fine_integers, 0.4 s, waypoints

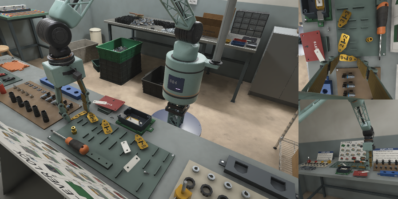R 854 -167 877, -5 1 -100, 98 -19 -5, 79. Base. Camera 1243 420 1386, -72 -41 -56, -52 85 5
85403,-16718,87700,-23903,-19758,435,7944,0,0,0

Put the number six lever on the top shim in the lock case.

85405,-16722,87505,-23903,-19754,429,7054,0,7,1
